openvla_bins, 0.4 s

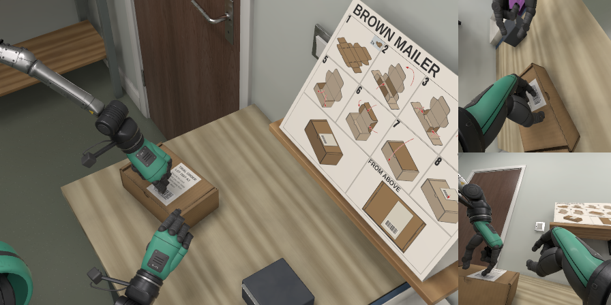R -121 147 1389, 26 -50 83, 40 -72 -56, 11, tips 15 28 124, 15 66 126, 7 43 74, -10 40 66, -22 39 59. L -185 74 1538, 0 40 92, -77 -58 26, 24, tips 15 -19 125, 15 -73 125, 6 -44 75, -10 -40 66, -21 -39 59. Base. Camera 2083, -1 -67 -74

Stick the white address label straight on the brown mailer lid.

126 128 127 128 128 128 31 128 128 128 128 128 128 128 128 128 128 128 128 128 128 128 128 128 128 128 128 128 70 128 128 128 128 126 129 128 128 128 128 128 128 128 128 128 128 128 128
